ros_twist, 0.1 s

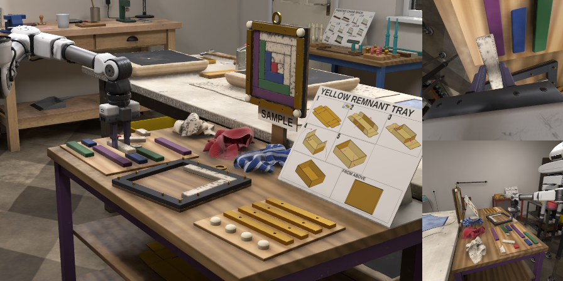R 604 -29 89, 1 0 -100, 100 4 1, 31. Base. Camera -234 -1726 642, 54 79 -28, 83 -57 0

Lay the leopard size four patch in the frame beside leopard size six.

twist: {linear: {x: 0.104, y: -0.205, z: 0.027}, angular: {x: -0.01, y: 0.01, z: 0.19}}
gripper: {position: 0.000}
cmd_vel: {linear: {x: 0.000, y: 0.000}, angular: {z: 0.00}}
